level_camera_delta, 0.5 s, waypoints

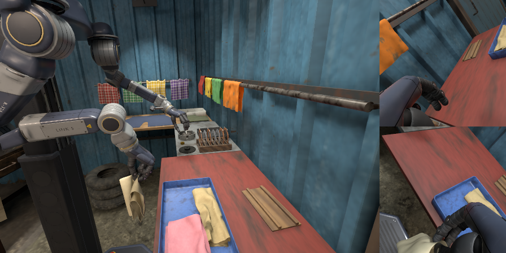R -198 338 545, -31 95 -4, 79 28 55, 0, tips 16 43 122, 24 55 125, 5 53 123, -10 43 56, -22 42 51. L -60 318 1004, 29 93 -24, -72 38 58, 45, tips 15 -17 124, 24 -77 125, 6 -77 125, -10 -40 66, -21 -39 60. Base. Camera 1290, -1 29 96, 100 5 0

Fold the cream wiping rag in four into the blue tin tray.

R500514500500500499500t503522489i497488495m500492495r500500500l500500500 L500500500500500500501t500500500i500501500m500500500r500500499l500500500 B500500500
